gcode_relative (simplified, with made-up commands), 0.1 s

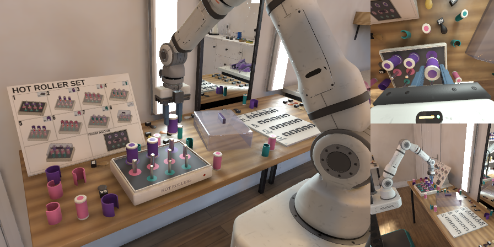R 584 80 164, 0 0 -100, -5 -100 0, 37. Base. Camera -124 524 533, 74 -52 -41, -56 -83 3

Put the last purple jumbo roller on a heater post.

G91 G1 X0.4 Y0.2 Z-0.8 A0.0 B0.0 C0.0 S27.0
